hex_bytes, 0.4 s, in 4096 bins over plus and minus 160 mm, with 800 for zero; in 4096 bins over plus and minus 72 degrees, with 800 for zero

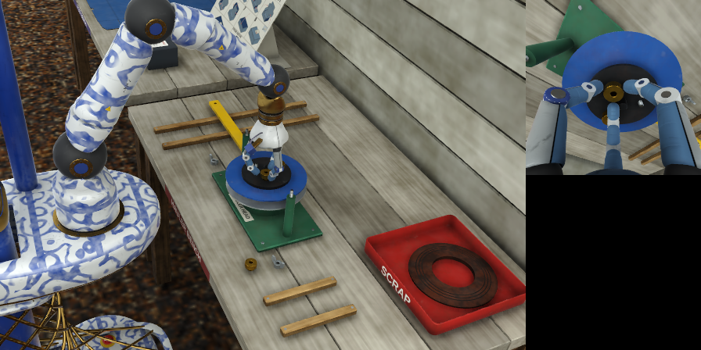R 64 922 1230, 0 100 0, -50 0 87, 33, tips 0 -24 147, 21 12 146, -21 12 147. Base. Camera 1063, 4 61 79, 100 -6 0

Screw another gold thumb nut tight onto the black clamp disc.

802801826800801283C50800800800800800800800800800800800800
